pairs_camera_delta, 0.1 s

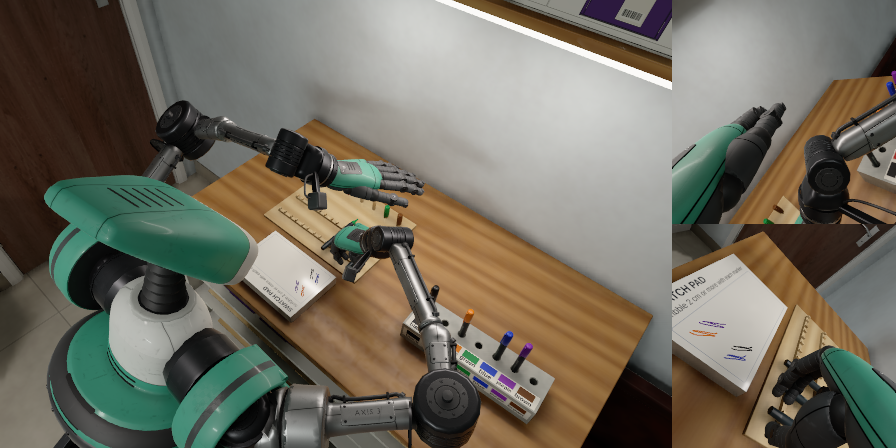R 31 90 1135, 4 56 82, -72 -56 42, 25, tips 15 27 125, 24 67 126, 7 66 125, -10 40 66, -21 39 59. L 66 -19 928, 22 62 75, -94 35 -1, 30, tips 56 -104 75, 27 -143 96, 4 -153 102, -18 -145 97, -40 -122 85. Base. Camera 970, 2 -66 -75

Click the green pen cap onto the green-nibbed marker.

R: position x=-14 y=-47 z=+40 rotation rx=-6.4 ry=-3.8 rz=+2.7 grip=+1 thumb thumb_x=+0 thumb_y=+0 thumb_z=+0 index index_x=+0 index_y=+0 index_z=+0 ring ring_x=+0 ring_y=+0 ring_z=+0 little little_x=+0 little_y=+0 little_z=+0 | L: position x=+0 y=+0 z=+0 rotation rx=-0.1 ry=+0.0 rz=+0.0 thumb thumb_x=+0 thumb_y=+0 thumb_z=-1 index index_x=+0 index_y=+0 index_z=+0 middle middle_x=+0 middle_y=+0 middle_z=+0 ring ring_x=+0 ring_y=+0 ring_z=+0 little little_x=+0 little_y=+0 little_z=+0 | base forward=+0 left=+0 turn_left=+0.0
